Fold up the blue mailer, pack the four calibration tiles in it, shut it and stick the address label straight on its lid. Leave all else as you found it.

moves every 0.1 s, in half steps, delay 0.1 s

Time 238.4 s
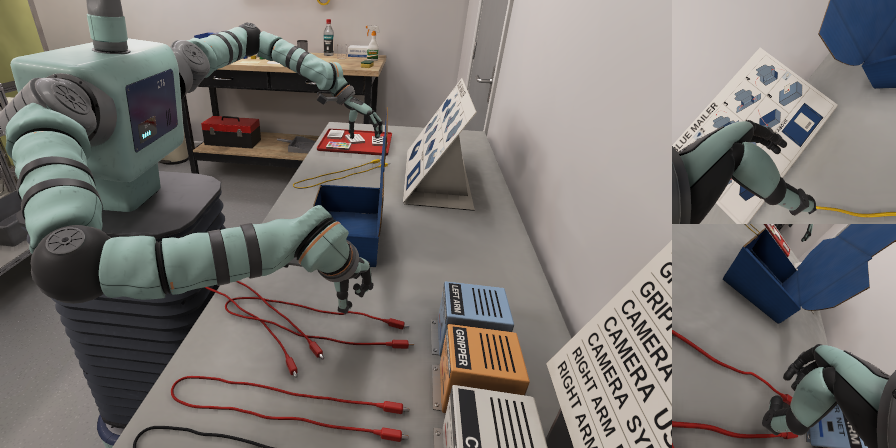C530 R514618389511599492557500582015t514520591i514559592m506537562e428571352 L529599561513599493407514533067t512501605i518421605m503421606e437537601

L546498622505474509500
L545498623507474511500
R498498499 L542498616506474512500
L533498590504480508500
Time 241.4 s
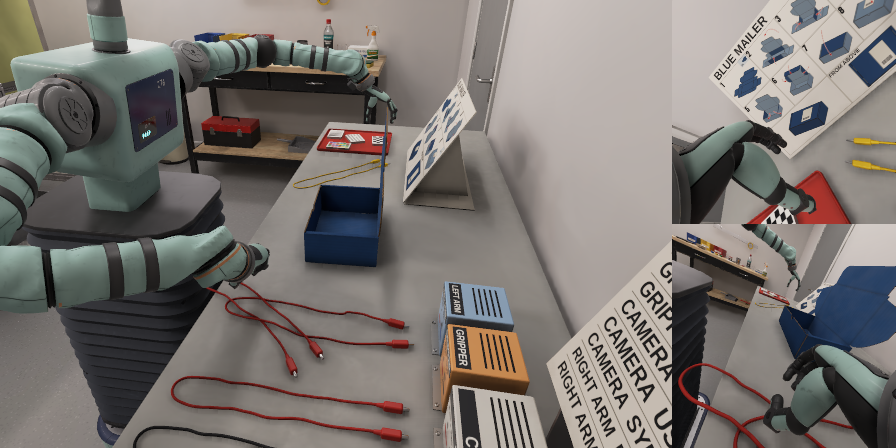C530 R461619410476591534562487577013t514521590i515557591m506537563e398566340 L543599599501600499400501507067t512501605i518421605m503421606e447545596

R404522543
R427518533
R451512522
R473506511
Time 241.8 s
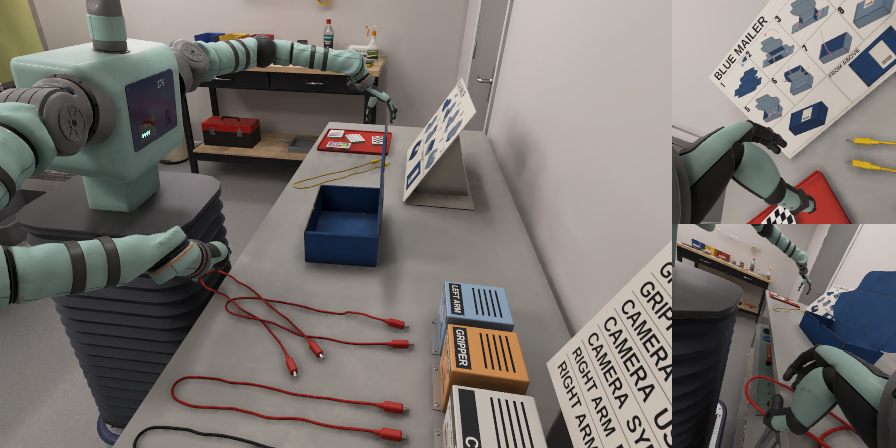C530 R442624419476590536562486577013t514521590i515557591m506537563e388564340 L543599600501600499400501507067t512501605i518421605m503421606e447545596

R489502504
hold
hold
hold
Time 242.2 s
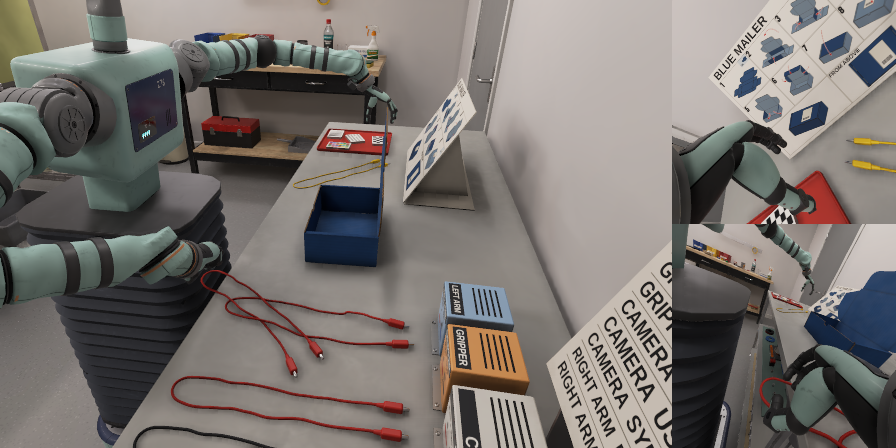C530 R438625421475590536562487577013t514521590i515557591m506537563e386564340 L543599599501600499400501507067t512501605i518421605m503421606e447545596

R491512498498508499500
R487528497498514499500
R490532500498510499500
R496528499
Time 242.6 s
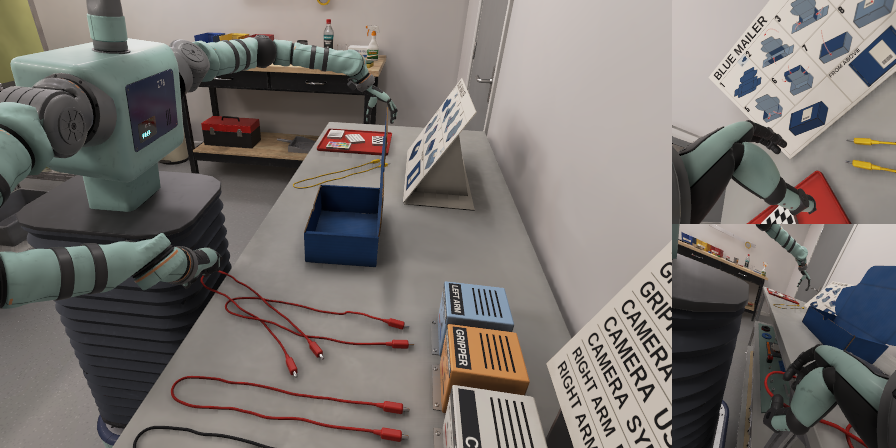C530 R437630420478590537567487573013t514521590i515557591m506537563e384565340 L543599600501600499400501507067t512501605i518421605m503421606e447545596

R498522499
R498518499
R497510500
R497502500
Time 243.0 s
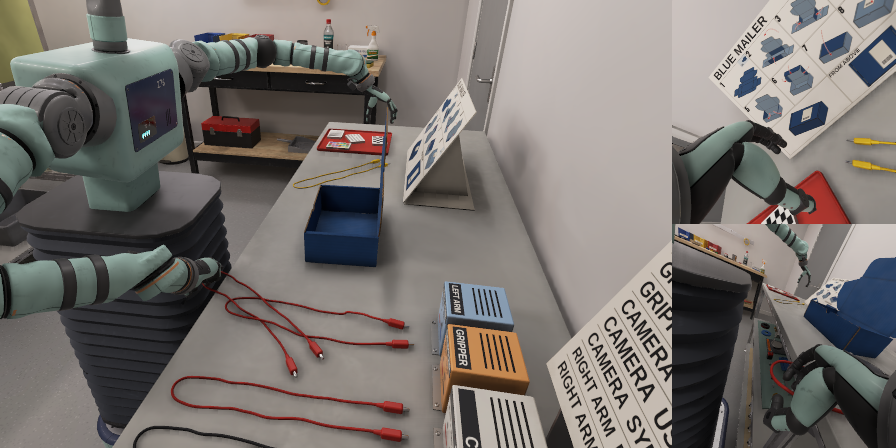C530 R437635420478590536567487573013t514521590i515557591m506537563e383570341 L543599599501600499400501507067t512501605i518421605m503421606e447545596

R498500499
hold
Rt500505500i500495500
hold
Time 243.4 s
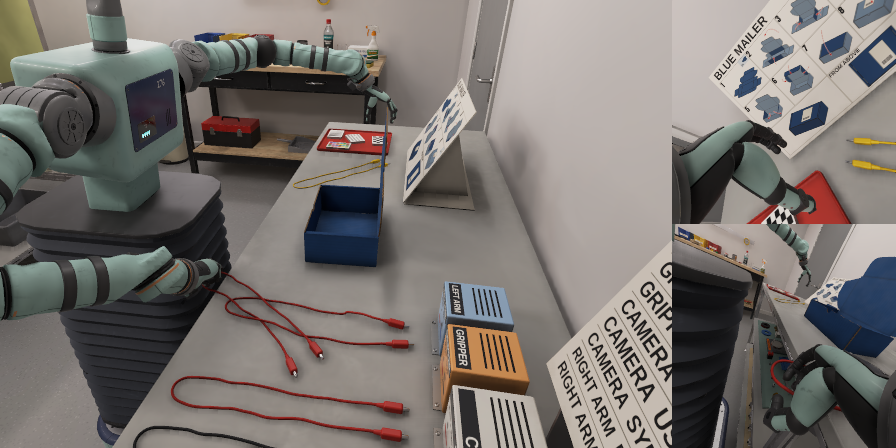C530 R437635420478591536567487573013t514521590i515557591m506537563e383570341 L543599600501600499400501507067t512501605i518421605m503421606e447545596

Ri500495500
Ri500495500
Rt500501500i500495500
Rt500501500i500495500
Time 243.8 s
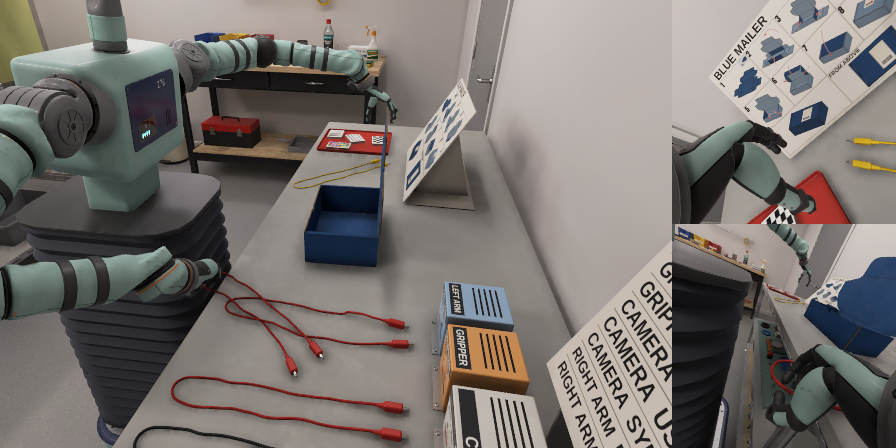C530 R437635420478591536567487573005t514526590i515551592m506537563e383570341 L543599599501600499400501507067t512501605i518421605m503421606e447545596

Rt500502500i500495500
Rt500503500i500495500
Rt501504500i501495499
Rt500504500i501495499
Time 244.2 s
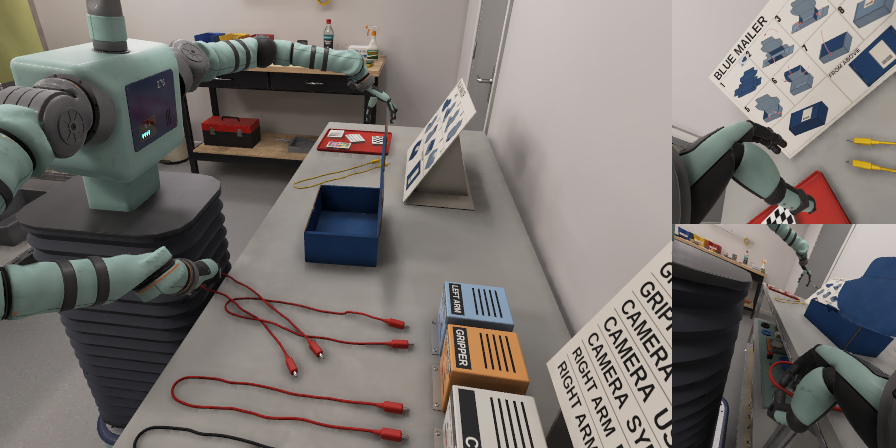C530 R437635420478591536567487573000t514529590i516545592m506537563e383570341 L543599600501600499400501507067t512501605i518421605m503421606e447545596

Rt500504500i501495499
Rt500504500
Rt500502500i500498499
Rt500503498i500496497m500500499
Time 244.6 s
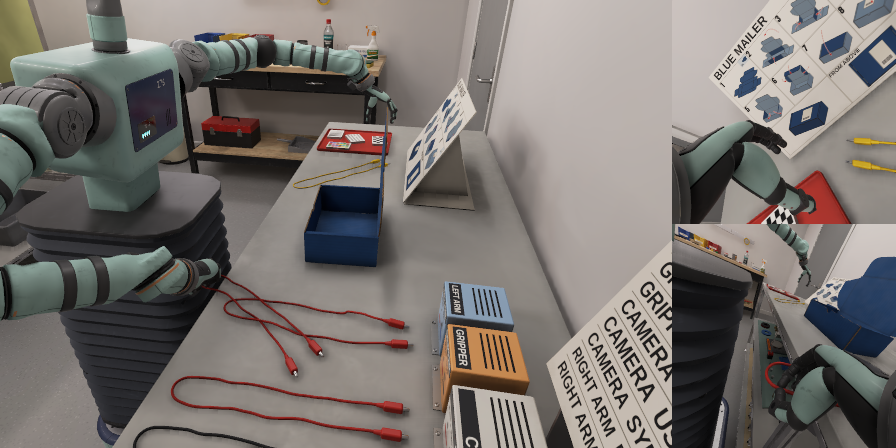C530 R437635420478591536567487573000t514530591i516543593m506537563e383570341 L543599600501600499400501507067t512501605i518421605m503421606e447545596

Rt501506497i501494496m500500497
Rt501507496i502492495
R498492499m500500497
R499480502m500500497
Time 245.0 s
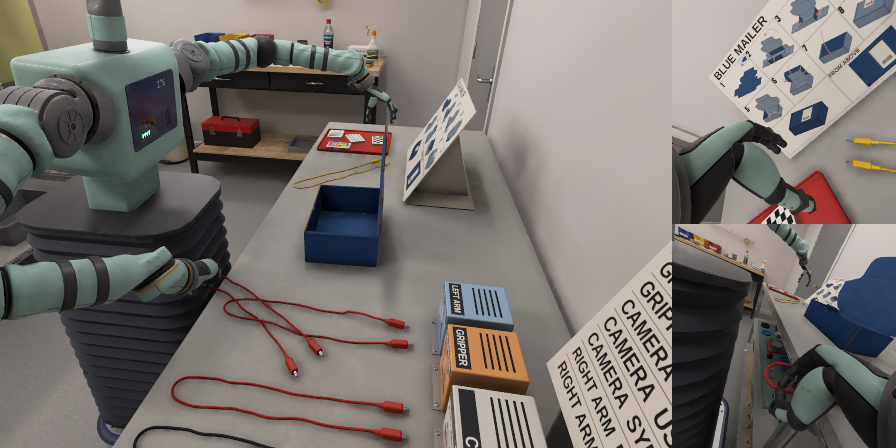C530 R437635420478591536567487573000t514531591i516543592m506537560e383570341 L543599599501600499400501507067t512501605i518421605m503421606e447545596

R502472504500502500500
R508466506501504498500m500500497
R517468514500508500500
R530476524499512502500m500500497
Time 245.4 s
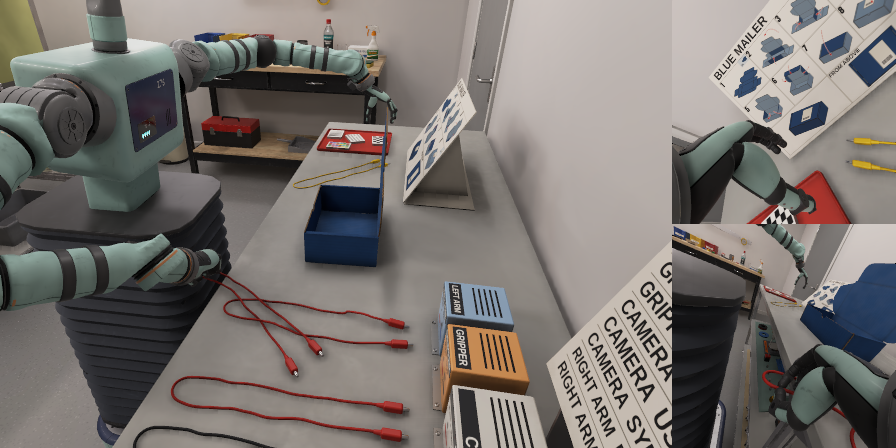C530 R439629422479591537569487571000t514531591i516543592m506537557e384567340 L543599599501600499400501507067t512501605i518421605m503421606e447545596

R542486534497518503500
R550494540497522503500m500500498
R550502537497522503500m500501498
R542510531496520505500
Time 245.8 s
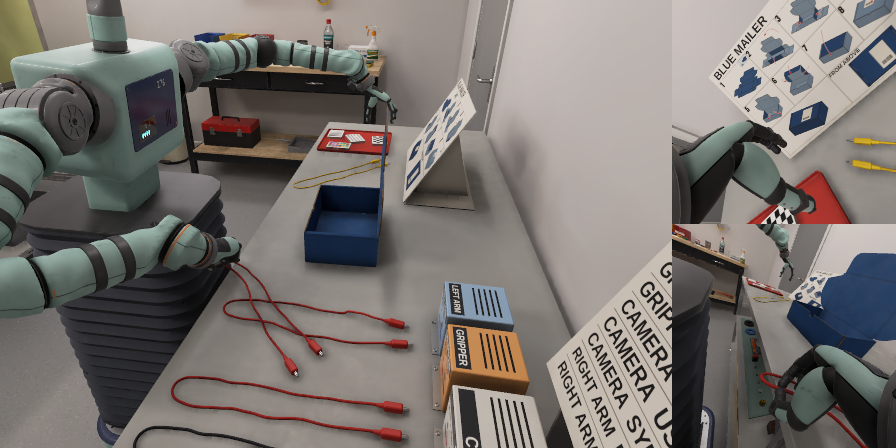C530 R448627429482591538578490562000t514531591i516543592m506537554e390575343 L543599599501600499400501507067t512501605i518421605m503421606e447545596

R530514524495518506500
R517514514495514503500
R506510505497508500500t501506497i501495496
R500504503t500500498i500502498m500500503
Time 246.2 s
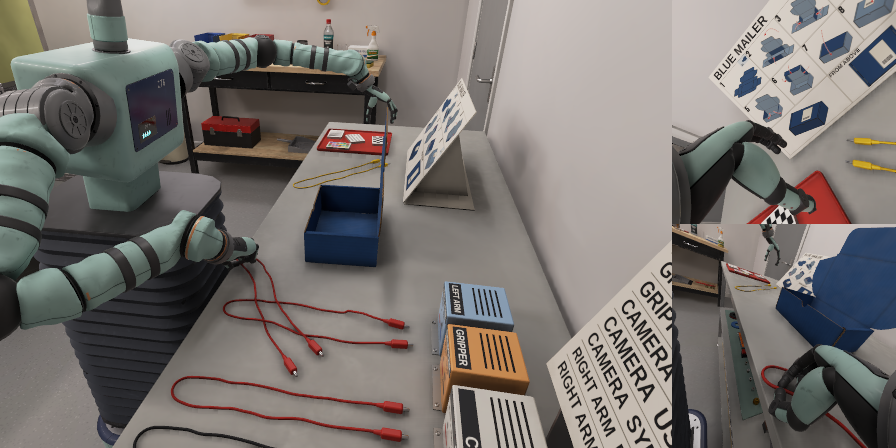C530 R455631434483591537585495552000t514531591i516543592m506538553e395586349 L543599600501600499400501507067t512501605i518421605m503421606e447545596

Rt500494499i499511499m500497506
R498498499500500500500t500492500i498513500m499499508
Rt500492501i498512500
Rt500496501i499506501m500501504
